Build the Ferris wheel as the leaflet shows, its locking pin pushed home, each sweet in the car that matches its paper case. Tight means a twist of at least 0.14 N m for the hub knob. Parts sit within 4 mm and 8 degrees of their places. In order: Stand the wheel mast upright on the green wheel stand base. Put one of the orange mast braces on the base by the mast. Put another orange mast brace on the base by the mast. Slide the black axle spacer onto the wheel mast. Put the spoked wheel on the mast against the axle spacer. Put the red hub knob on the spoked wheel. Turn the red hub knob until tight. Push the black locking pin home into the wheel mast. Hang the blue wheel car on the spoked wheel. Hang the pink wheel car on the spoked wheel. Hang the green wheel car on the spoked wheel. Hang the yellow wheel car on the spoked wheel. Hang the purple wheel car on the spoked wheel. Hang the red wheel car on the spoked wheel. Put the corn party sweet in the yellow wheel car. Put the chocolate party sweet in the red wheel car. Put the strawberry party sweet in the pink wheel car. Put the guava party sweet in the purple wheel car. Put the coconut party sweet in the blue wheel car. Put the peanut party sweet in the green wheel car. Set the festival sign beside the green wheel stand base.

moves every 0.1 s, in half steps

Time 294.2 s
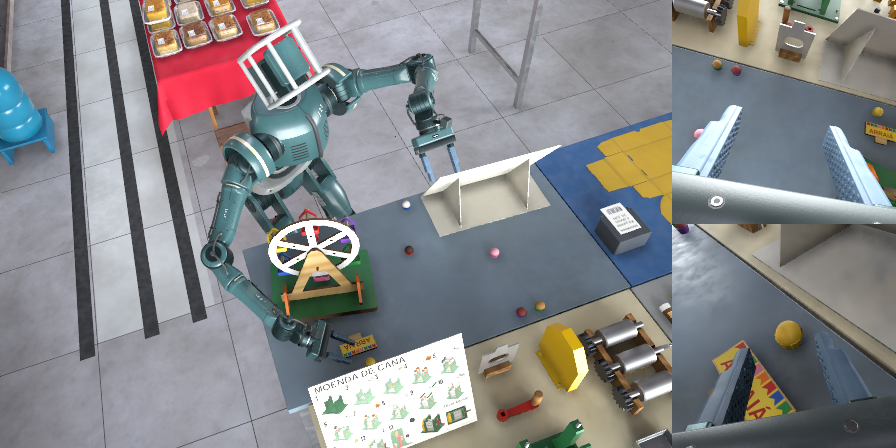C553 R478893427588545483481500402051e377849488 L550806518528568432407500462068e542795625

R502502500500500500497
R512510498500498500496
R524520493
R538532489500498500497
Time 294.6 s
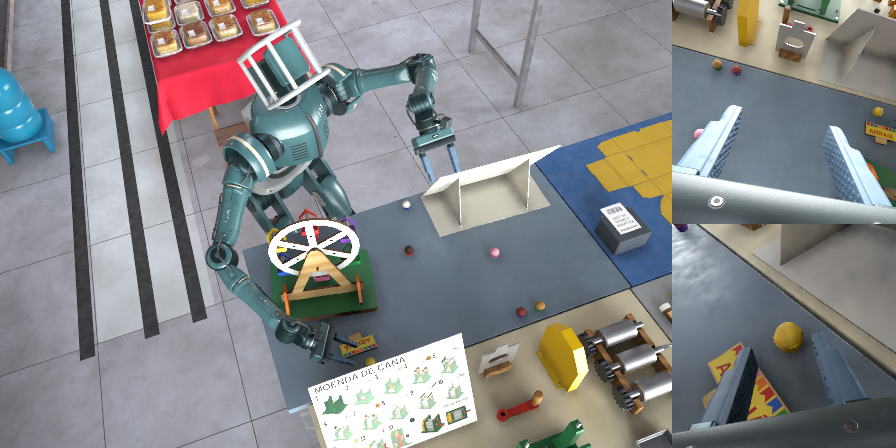C553 R481896426588545484482500402044e380851488 L550806518528568432407500462068e542795625

R544538487500498500500
R542534489
R534524491498498502500
R528516493
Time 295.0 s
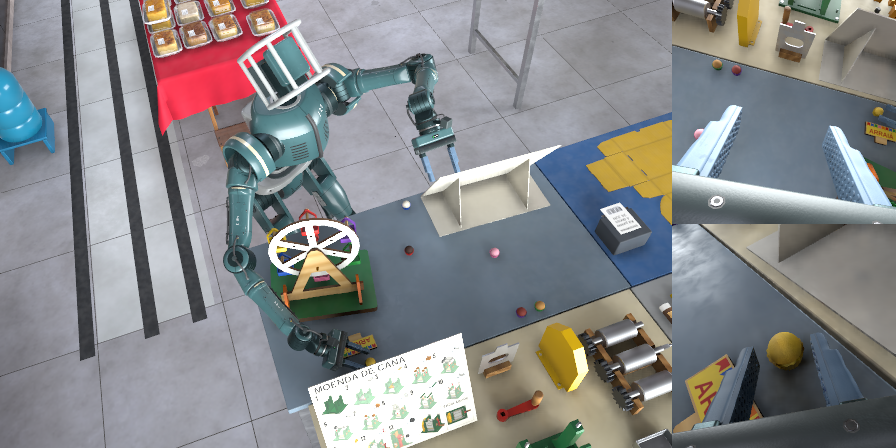C553 R489902424588545485484500401044e393856488 L550806518528568432407500462068e542795625

R524514495500500500500
R514508496
hold
R500500500
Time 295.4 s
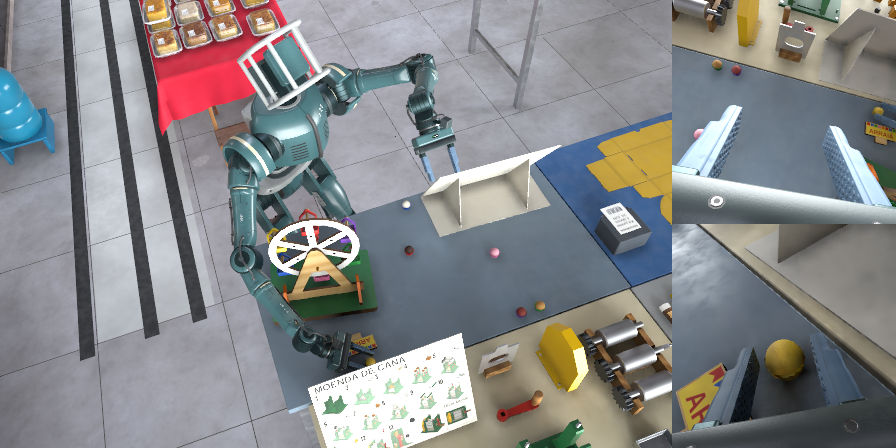C553 R492904424588545485483500401044e398857489 L549806518528568432407500462068e542795625

R500500502500500500497
hold
hold
R500500500500500500497
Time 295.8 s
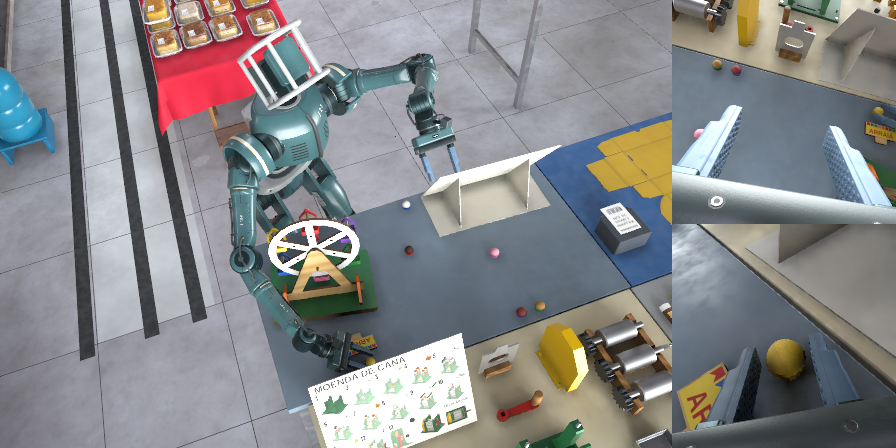C553 R492904424588545485483500401038e398857489 L549806518528568432407500462068e542795625

hold
R500500500500500500497
hold
R500500500500500500497
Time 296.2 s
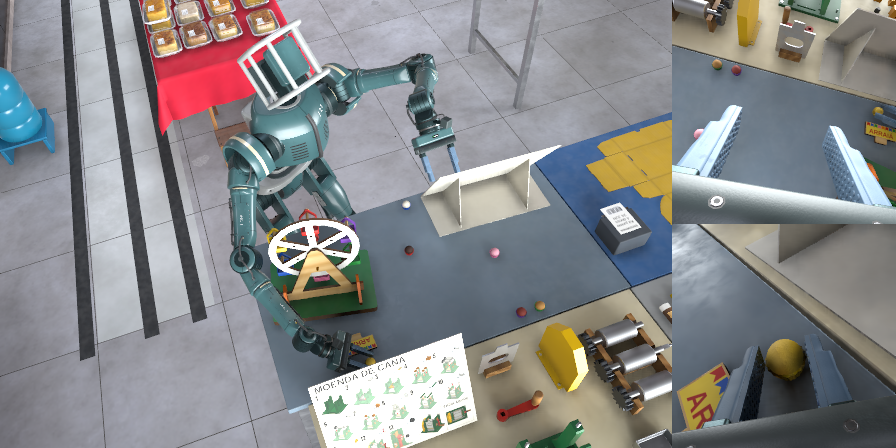C553 R492904424588545485483500401032e398857489 L550806518528568432407500462068e542795625

hold
R500500500500500500497
hold
hold
R500500500500500500496
R500500500500500500509
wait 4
R500488500
R498472498
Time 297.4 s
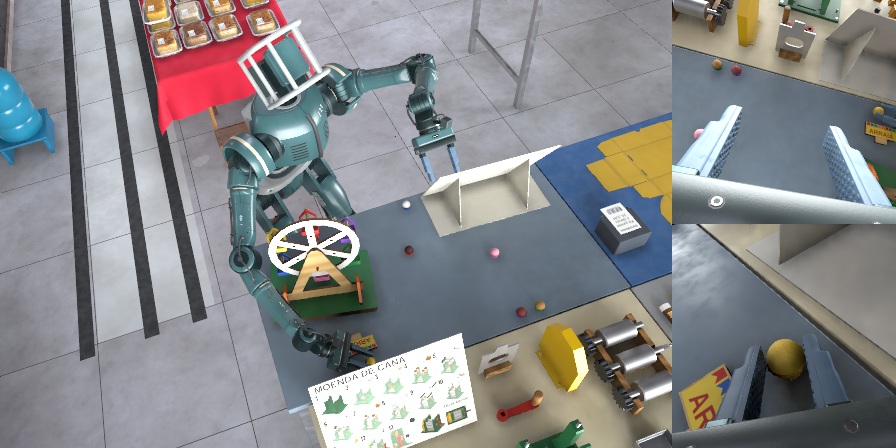C553 R492902424588545485483500401032e397857488 L550806518528568432407500462068e542795625

R488452496
R474440493500502498500
R446436485498504494500
R422440478498504490500
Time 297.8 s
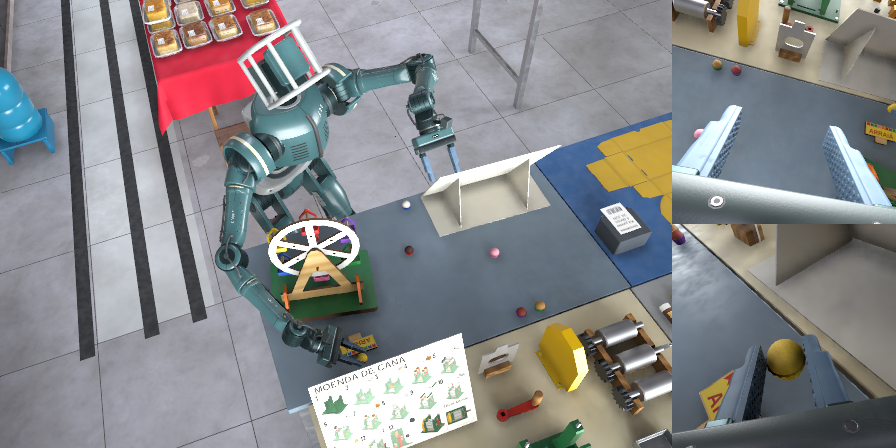C553 R484890421589543483481499402032e388851487 L550806518527568432407500462068e542795625

R401444472498506488500
R395446470498506488500
R393446470496506488500
R393444470496506488500
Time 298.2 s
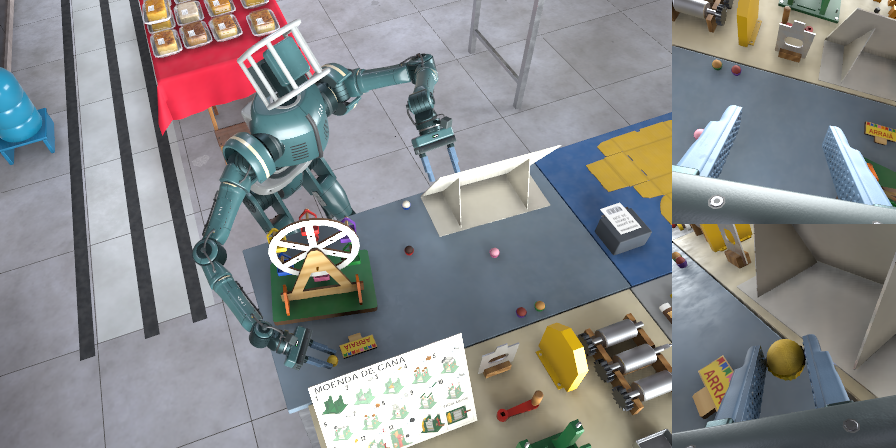C553 R462879415591535478477499403032e372847489 L550806518527568432407500463068e542795625

R393444470496506488500
R399448472498504488500
R411456474498504488500
R426462478498504490500
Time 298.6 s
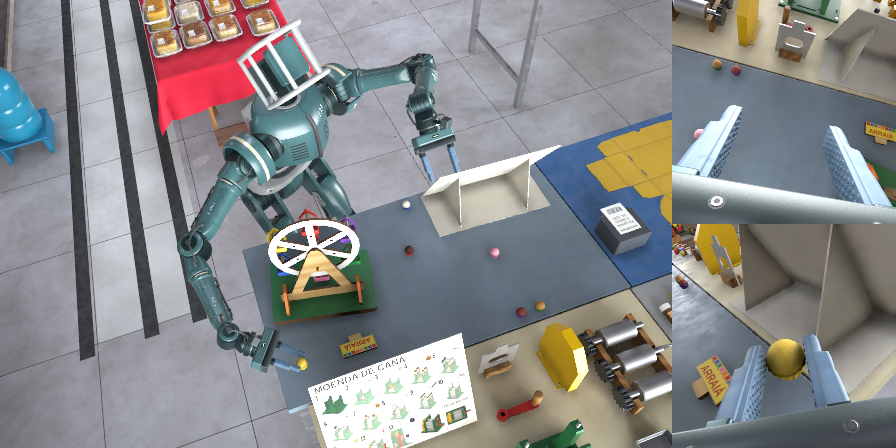C553 R441869409593526474473499404032e361841492 L549806518527568432407500462068e542795625

R448474485498504494500
R468484491
R486492496
hold
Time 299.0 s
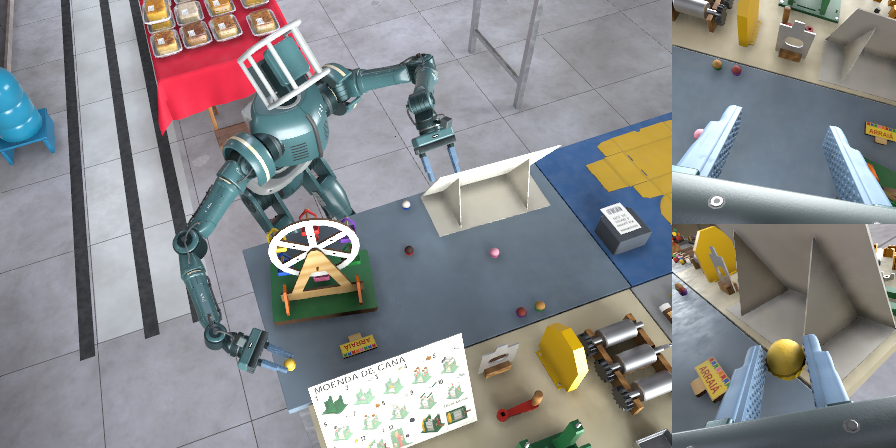C553 R435866408593524472472499404032e358839493 L550806518528568432407500462068e542795625

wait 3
B500502498
B500504496
R500500500 B500507494
B500509492
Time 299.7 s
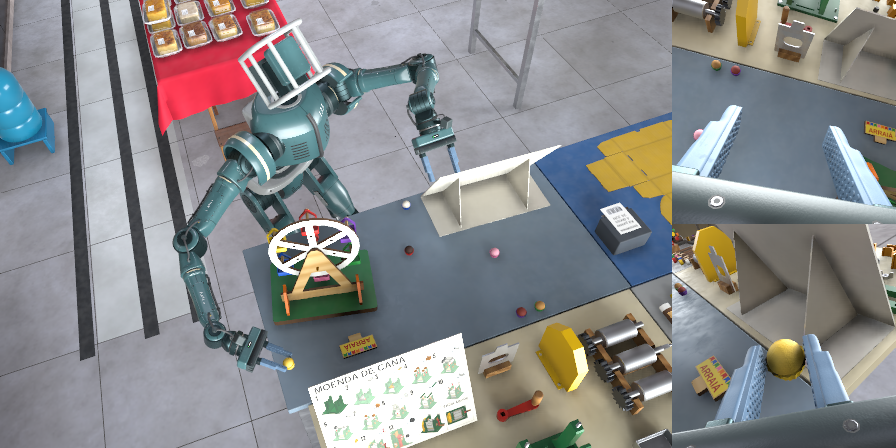C553 R434866409593524471471499404032e358839494 L550806518527568431407500463068e543795625

B500511490
B500513488
B500516485
B500518483
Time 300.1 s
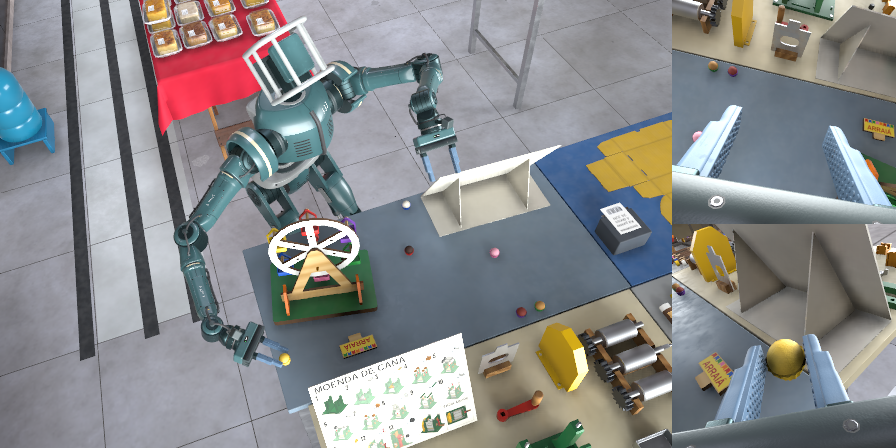C553 R431866412592524468467499405032e358839501 L550806518525568431406500467068e547795625

B501520482
B501521480
B501524478
B501526476
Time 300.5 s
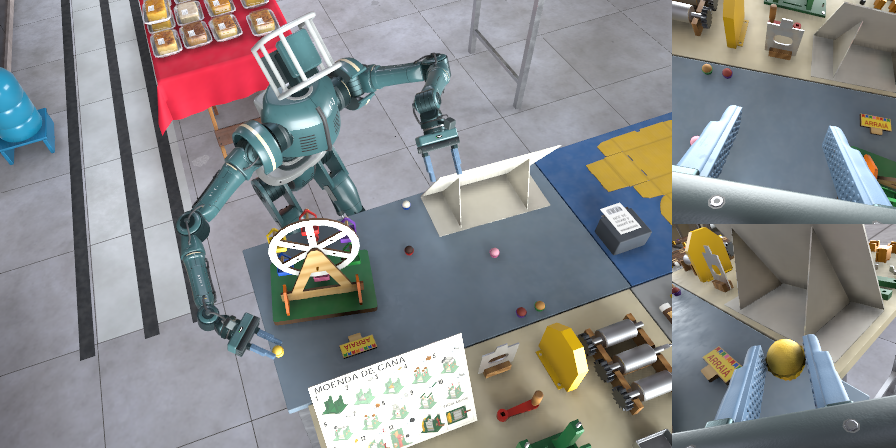C553 R426866419590524463462499408032e358839511 L550806517520568429404500472068e554795625

B501527475
B501529473
B501531472
B501533470
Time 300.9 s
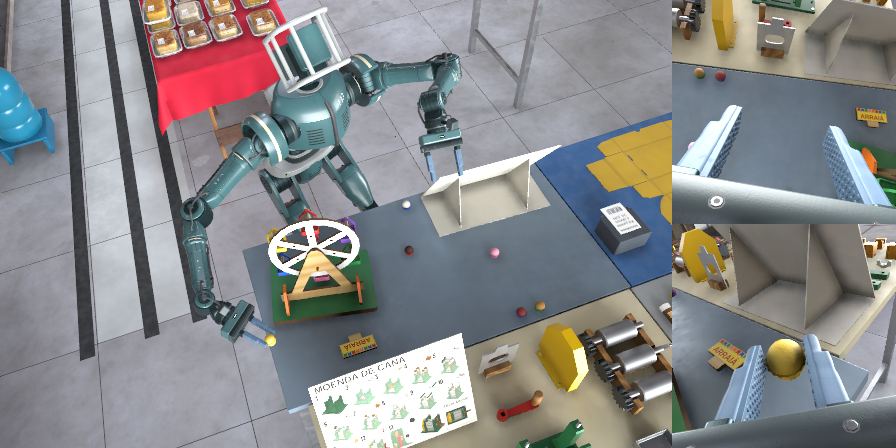C553 R419866428587524456455499411032e359839525 L551806517515568428402500479068e563795623

B502534469
B502535468
B502536467
B501537465
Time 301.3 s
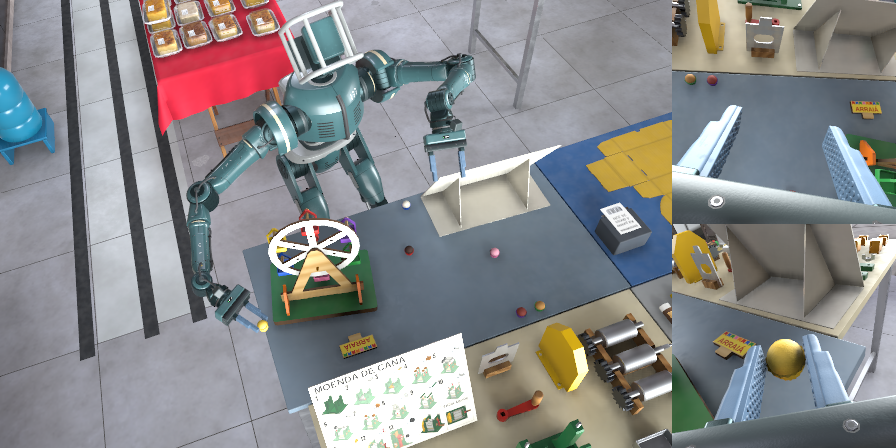C553 R413866440582524448447499415032e361839542 L552806516508568427401500489068e574795621

B501538464
B502540463
B502540464
B502541463
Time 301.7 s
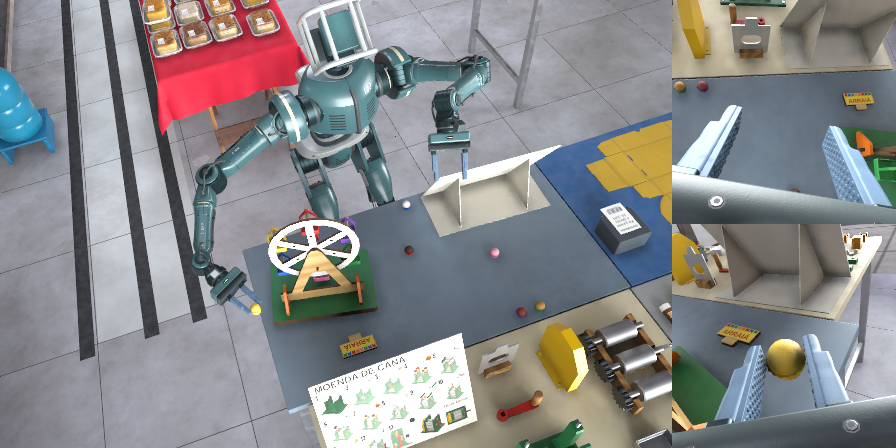C553 R406866453576524440438499421032e366839561 L553806514501568426400500499068e585795617

B502542462
B502542461
B502542461
B502542461
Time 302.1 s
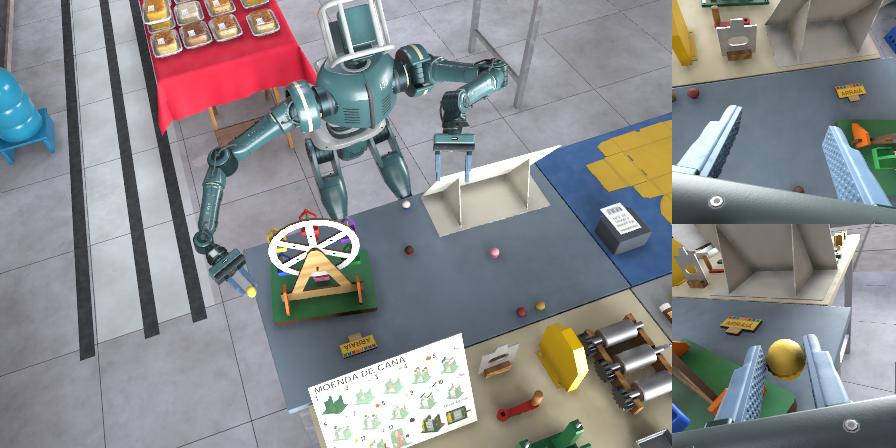C553 R401866469569524432430499429032e373839580 L554806513492568427401500510068e597795611

B502542461
B502542461
B503542461
B502541462
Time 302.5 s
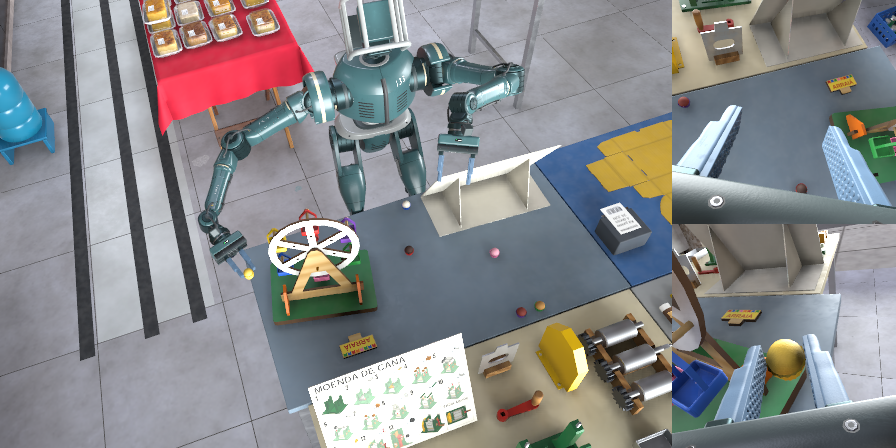C553 R398866485561524424422499437032e383839599 L555806511484568428402500522068e609795604

B502542462
B502541463
B502540463
B502538464
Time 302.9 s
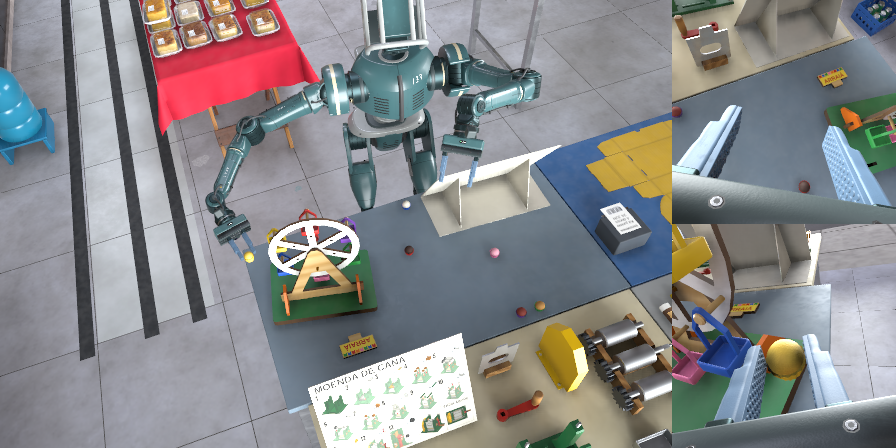C553 R397866501552524418416499446032e394839615 L555806510476568430405500532068e619795596

B502538464
B502537466
B501537467
B501535468
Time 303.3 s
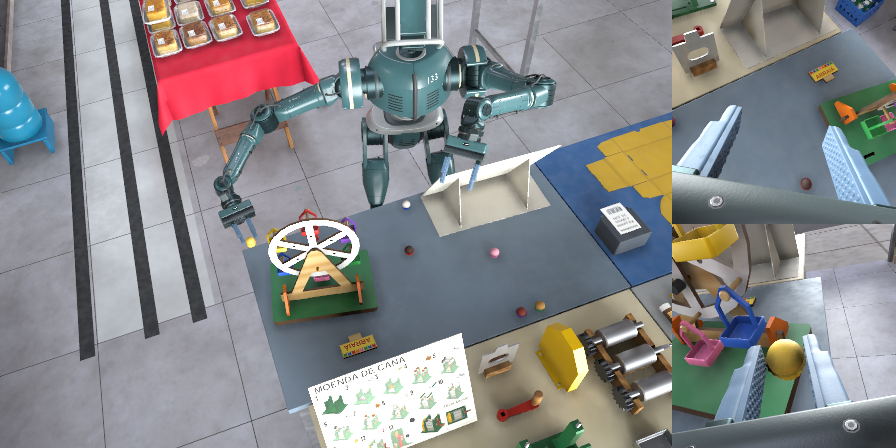C553 R397866515544524413411499455032e405839629 L556806508469568433409500541068e628795588

B501534468
B502532470
B502531472
B501529474
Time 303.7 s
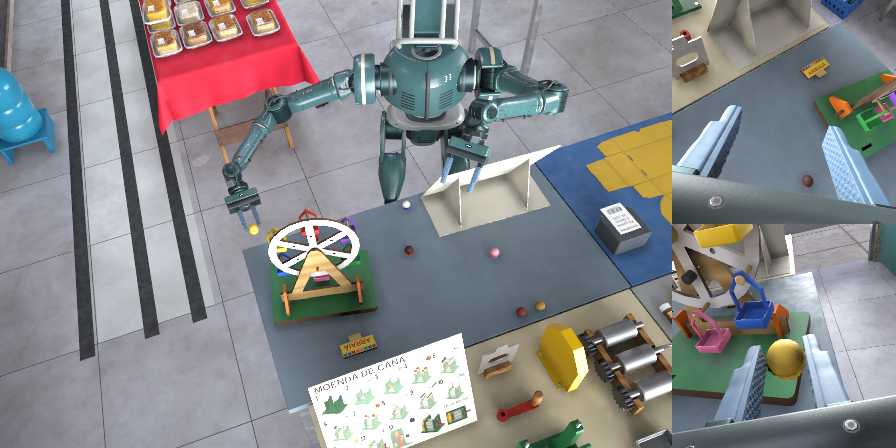C553 R398866528536524410407499463032e417839641 L556806507464568436413500549068e635795580

B501527475
B501525477
B501523479
B500521480
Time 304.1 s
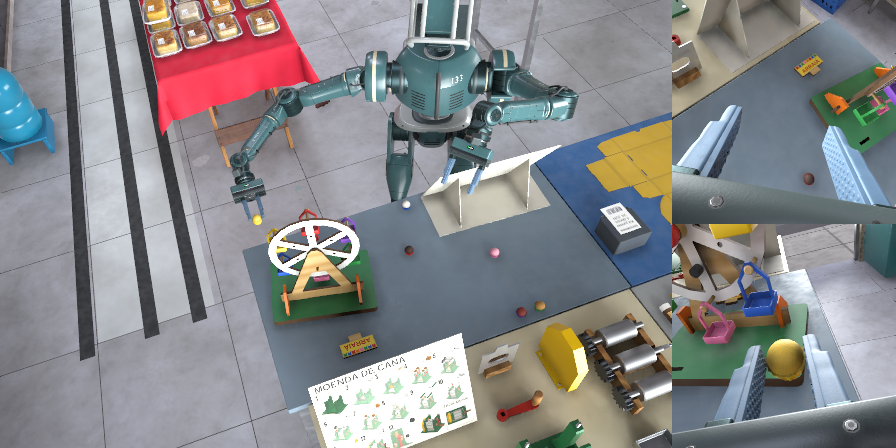C553 R400866537530524408405499469032e426839649 L556806506459568439417500555068e639795573

B500519482
B500517484
B501515486
B501513488
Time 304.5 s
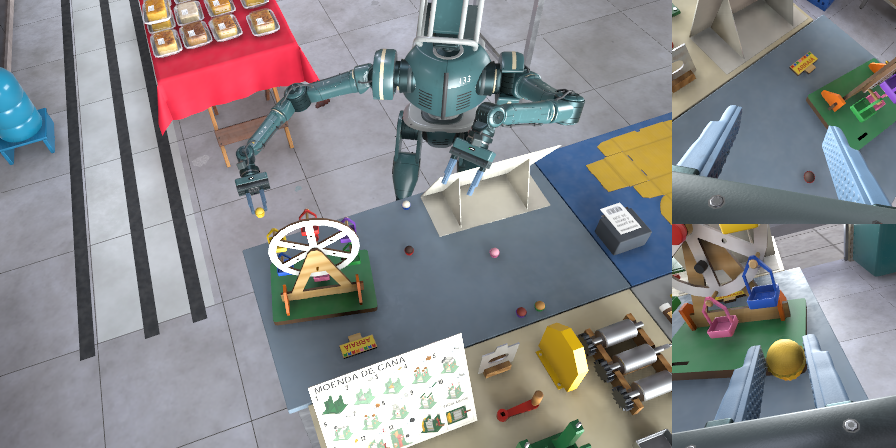C553 R401866544525524406404499474032e433839654 L556806505456568441419500559068e642795568

B500511490
B500509492
B500506494
B500504497
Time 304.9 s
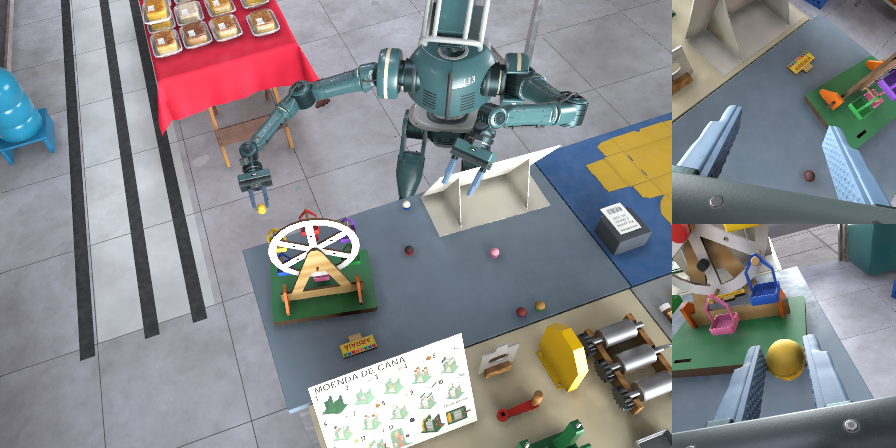C553 R402866548523524406403499476032e437839657 L556806505455568442421500561068e644795566

hold
hold
hold
hold
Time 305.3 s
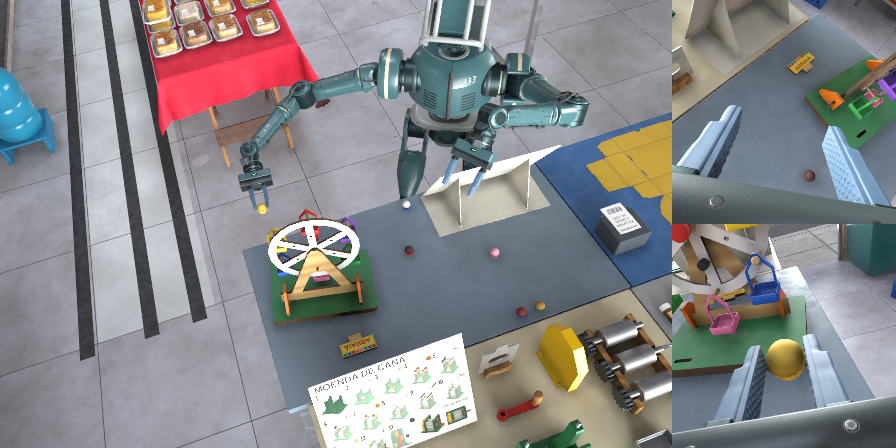C553 R402866548523524406403499476032e437839657 L556806505455568442421500561068e644795566

R506492490498502500500
R511482476496502498500
R521468456492504498500
R531458437490506498500
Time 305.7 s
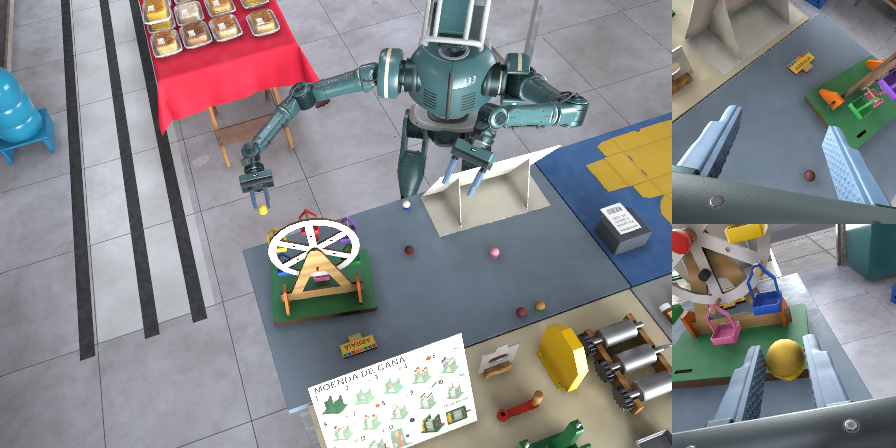C553 R405863543522522405403499478032e437840656 L556806505455568442421500561068e644795566

R540444421486508496500
R544434409484508496500
R546432405482510496500
R544432407484510496500
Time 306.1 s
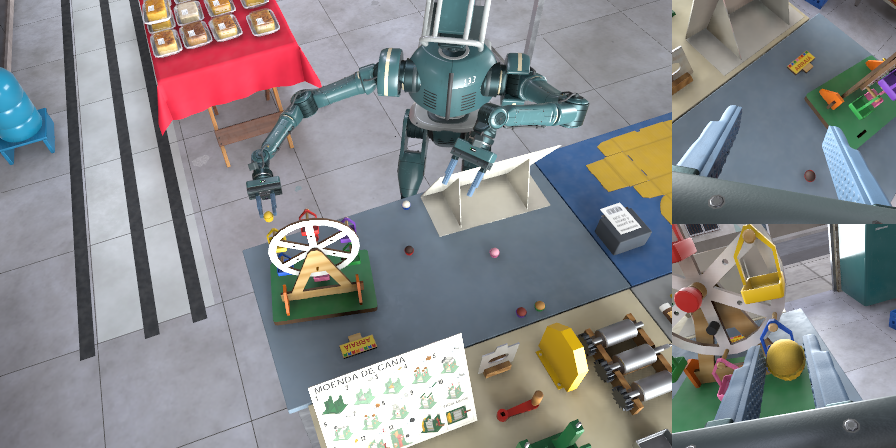C553 R414850525517511402401500483032e439842647 L556806505455568442421500561068e644795566

R540440417486508496500
R533450431488506496500
R521468454490506498500
R515478470
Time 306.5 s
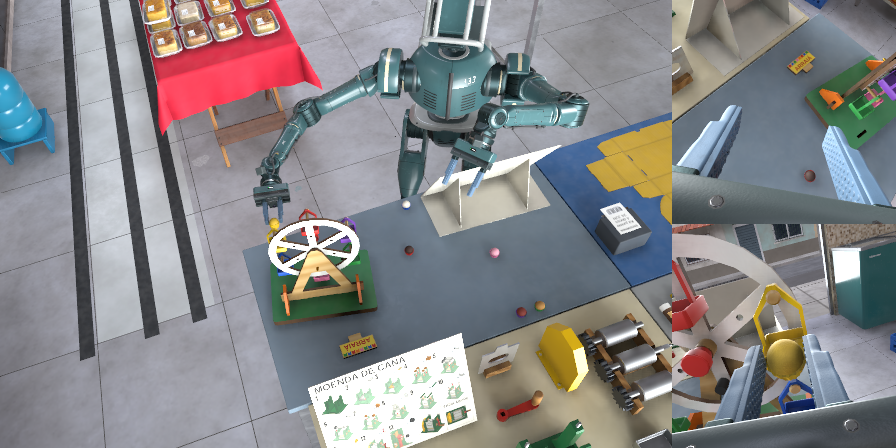C553 R421839511512502401401501488032e441843636 L556806505455568442421500561068e644795566

R508490486
R502496496
hold
hold
hold
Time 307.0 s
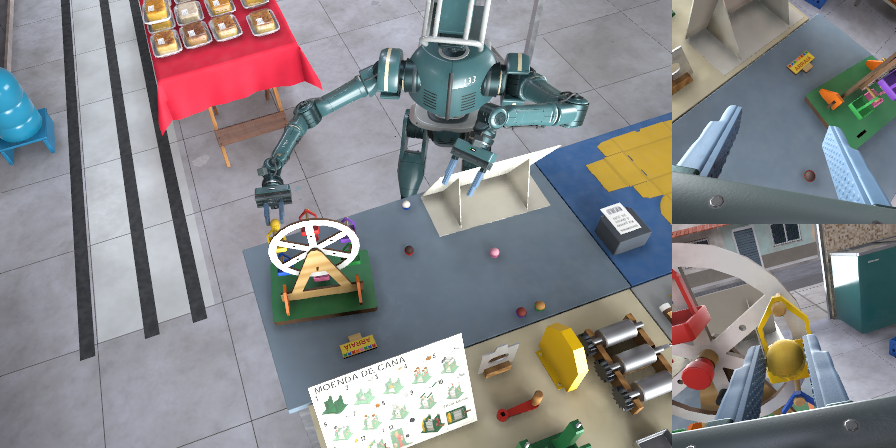C553 R422838509511502401401501489032e442843635 L556806505455568442421500561068e644795566

R500502490498500498500
R502502478
R503502468
R505502466498500500500
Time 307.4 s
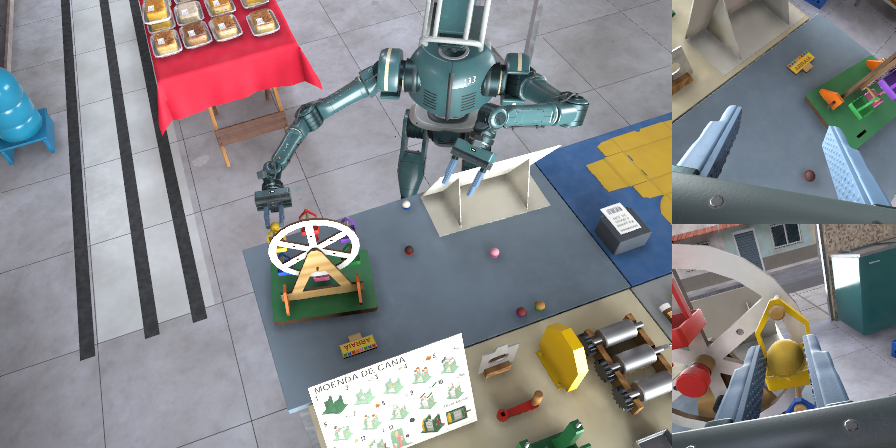C553 R422838505512501401401501488032e443844630 L556806505455568442421500561068e644795566

R503504468
R501504470
R502510478
R502514486
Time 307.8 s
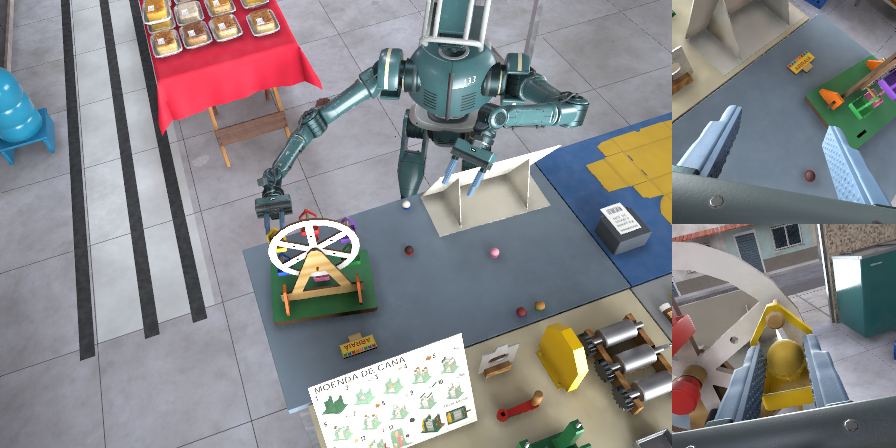C553 R423839499512500401401501488032e447845623 L556806505455568442421500561068e644795566

R500516494
R500516498
hold
hold
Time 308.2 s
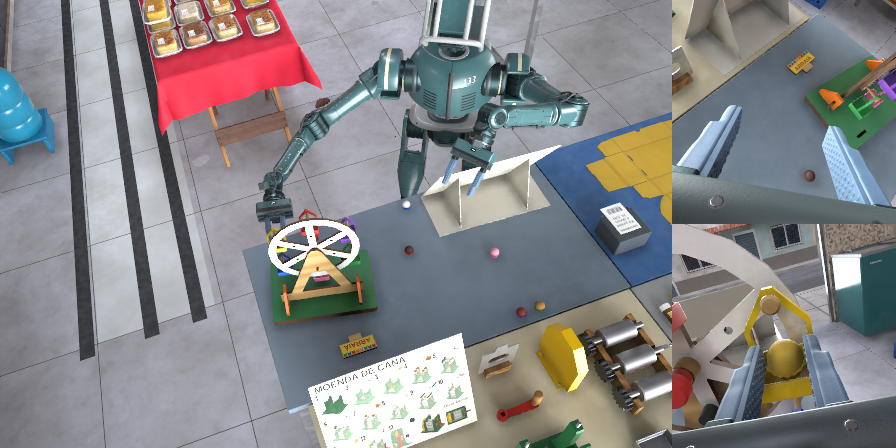C553 R423842498511500401401501489032e448846622 L556806505455568442421500561068e644795566

hold
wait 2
R500502502
hold
R500504500
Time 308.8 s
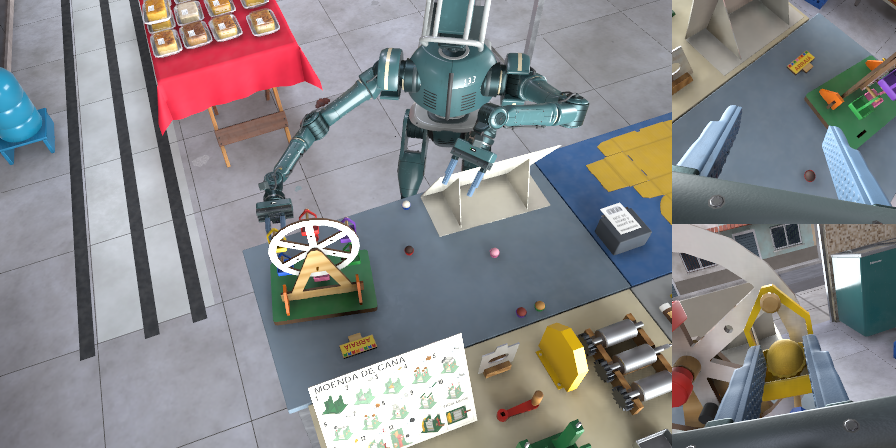C553 R423842498511500401401501489032e448846622 L556806505455568442421500561068e644795566

R500504500
hold
R500502500500500500510
R500500500500500500508
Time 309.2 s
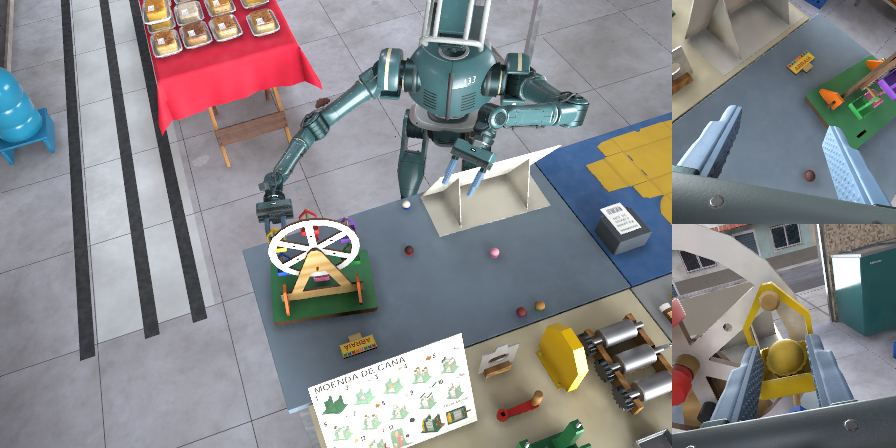C553 R423843498511500401401501489040e448847622 L556806505455568442421500561068e644795566

hold
hold
R500498500
R500490502
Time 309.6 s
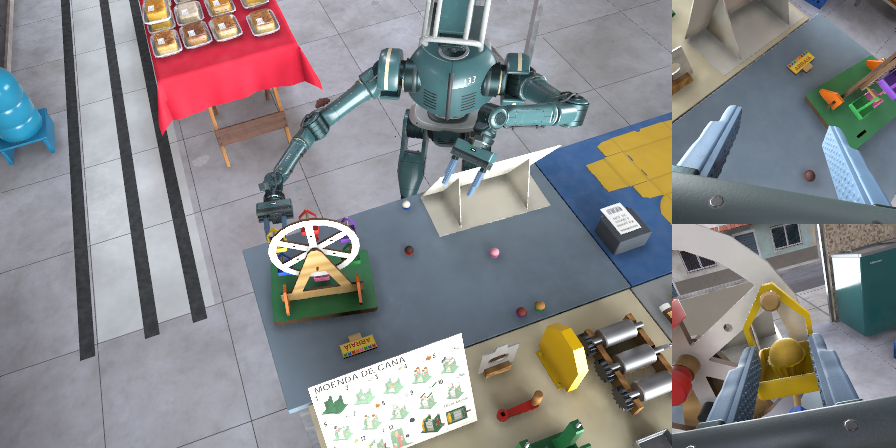C553 R423843498512500401401501488040e448847622 L556806505455568442421500561068e644795566

R500478506502500500497
R500470506506500500500
R498470506512502502497
R500478502516500502500
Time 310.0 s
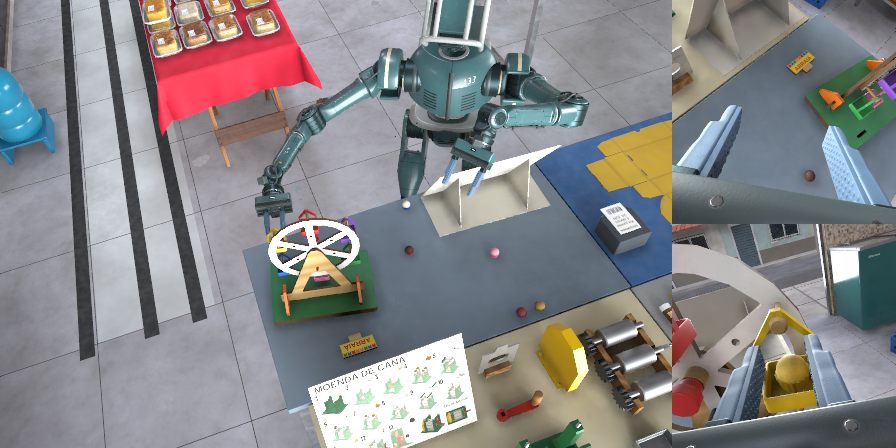C553 R423837499511506401401501489034e445842624 L556806505455568442421500561068e644795566

R498484500516500502497
R498492496512500502500
R498496494506502502497
R502500492
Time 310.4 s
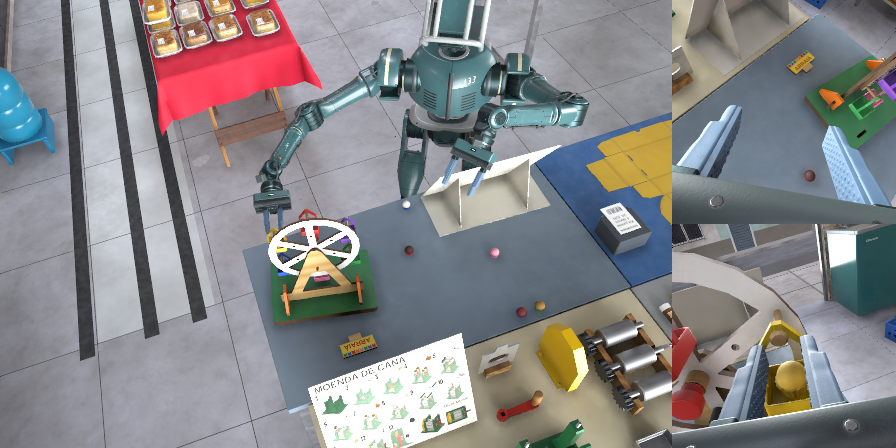C553 R423835498511513401401501489028e444836623 L556806505455568442421500561068e644795566

R502502490500500500497
hold
R500500498500500500497
hold
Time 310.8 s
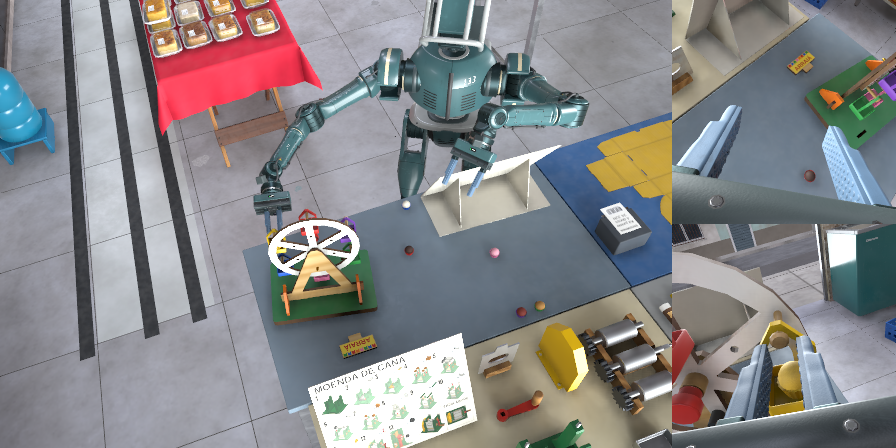C553 R423835497511513401401501489022e445836622 L556806505455568442421500561068e644795566

hold
hold
R498500514
R499502530500500498528
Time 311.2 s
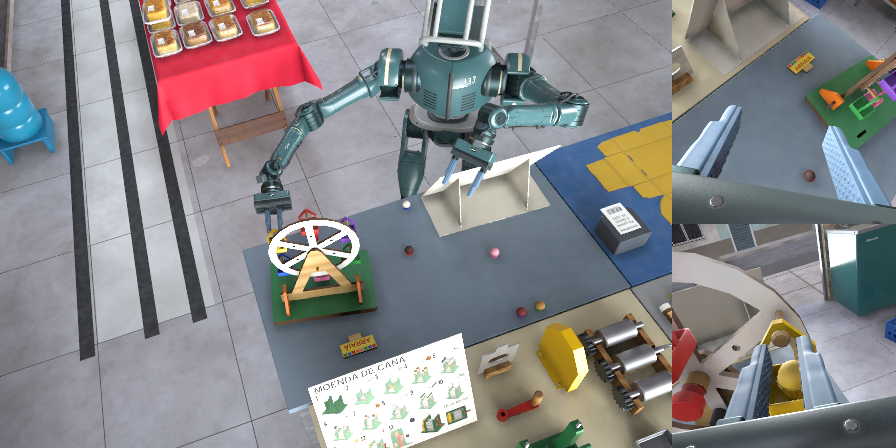C553 R423835499511513401401501489022e444836623 L556806505455568442421500561068e644795566

R505506546502496500500
R519514552502492500500
R549532545504484502500
R579550532506474504500e491510538
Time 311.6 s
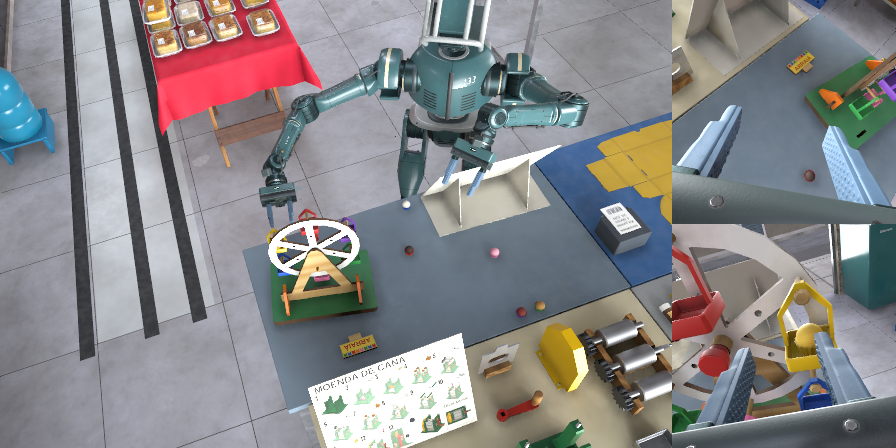C553 R430840509518515403402501482050e440837634 L556806505455568442421500561068e644795566

R601560524508468506500
R611568526508464506500
R615570528508464506500
R613570528508464506500
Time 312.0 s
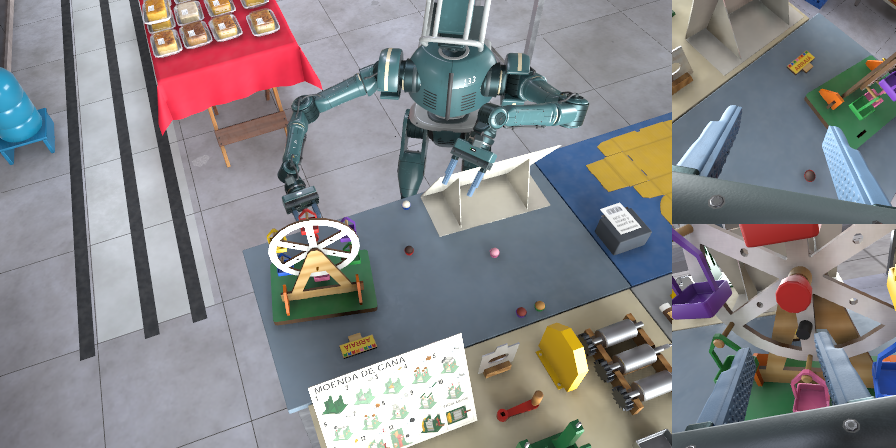C553 R452854514540521411409498458050e440841638 L556806505455568442421500561068e644795566

R613570528508464506500
R613572528510464506500
R613572528510464506500
R611570530508464506500
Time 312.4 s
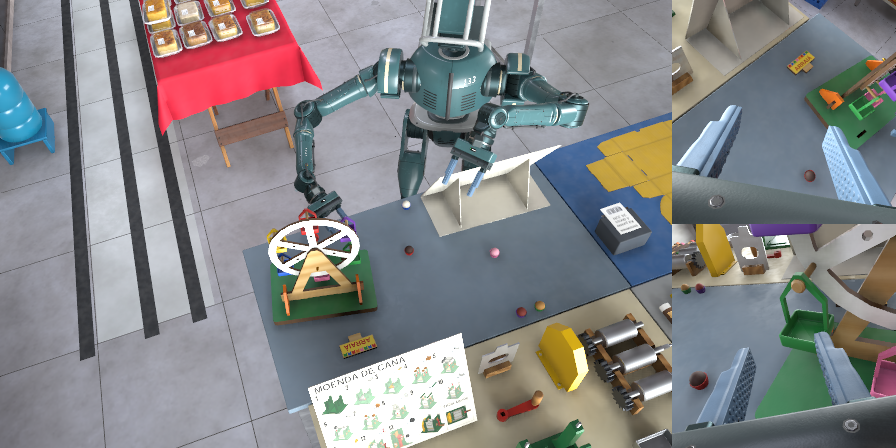C553 R475869520560529426423497437050e441846637 L556806505455568442421500561068e644795566

R611572530508464506500
R611570530508464506500
R607568530510464506500
R605568530508466506500e523522463
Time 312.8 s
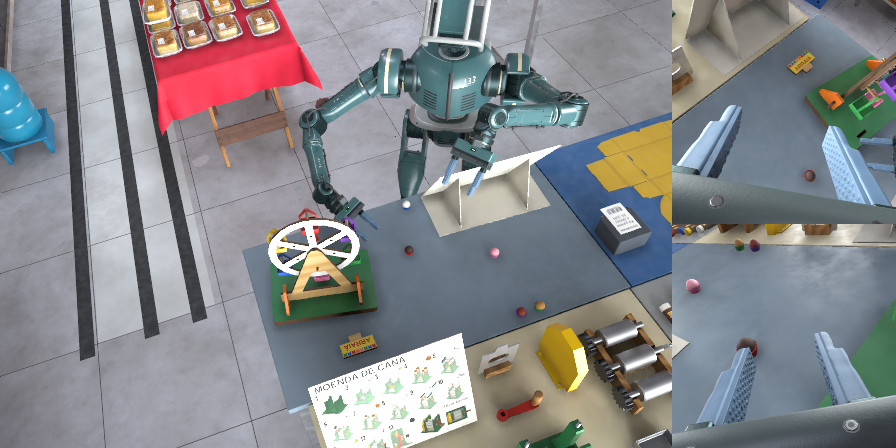C553 R496882526574535443439498420050e446852632 L556806505455568442421500561068e644795566

R589558526508472506500
R572548522506476504500
R550532515504482502500
R534524511502488502500
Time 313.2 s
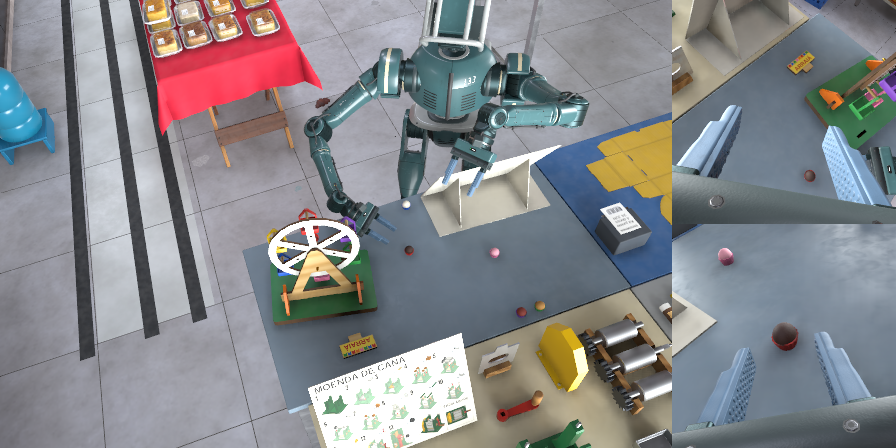C553 R512892530582539458455500411050e450855626 L556806505455568442421500561068e644795566

R516510504
hold
hold
hold
R506506496502498500497
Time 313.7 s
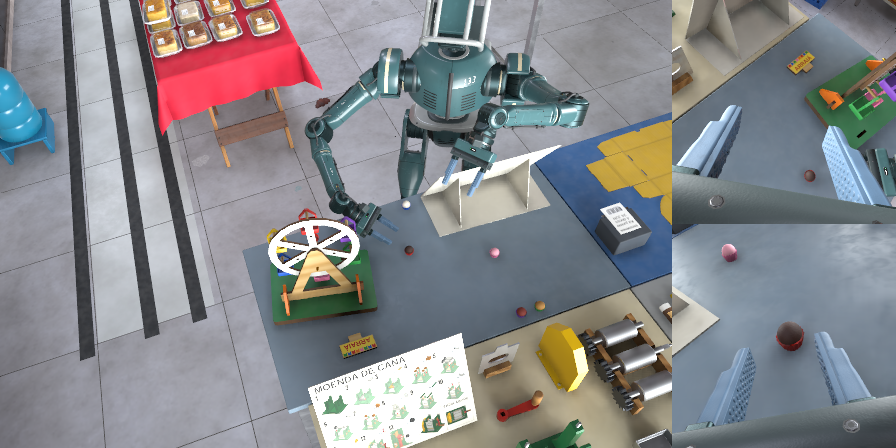C553 R514893531582540460456500410050e451856625 L556806505455568442421500561068e644795566

R514514490502496500496
R528524483500492502500
R534530479500490502497
R536530479500492500500
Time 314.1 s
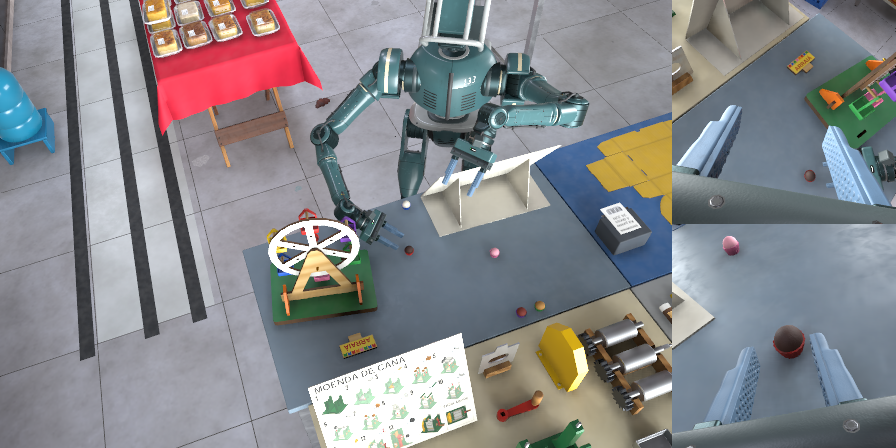C553 R520898527584541465462500408043e455859620 L556806505455568442421500561068e644795566

R532526481500494500500
R528522487
R526516489500498502500
R520512492
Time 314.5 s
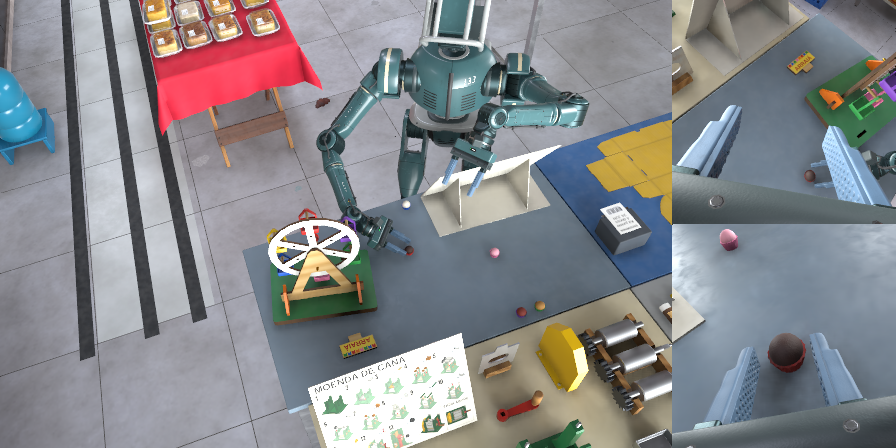C553 R525902525585541467464500407043e461861615 L556806505455568442421500561068e644795566

R518508492
hold
R504502498
hold
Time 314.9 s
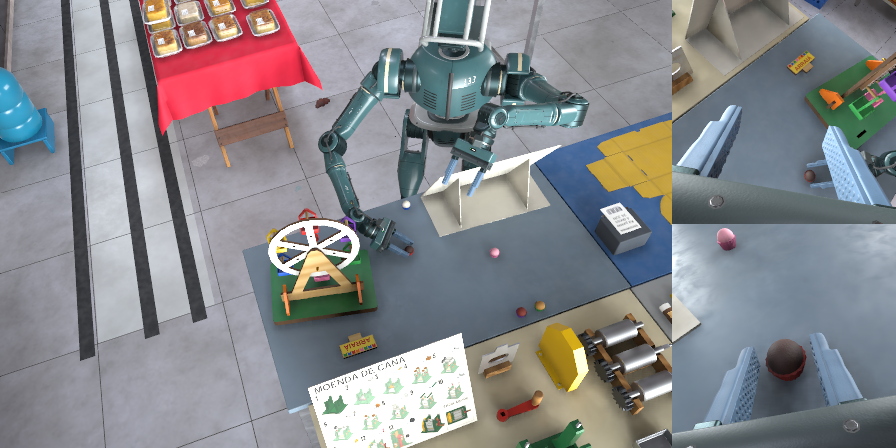C553 R527903524585542467464500407043e462862613 L556806505455568442421500561068e644795566

R500500500500500500497
R500500500500500500496
hold
R500500500500500500497
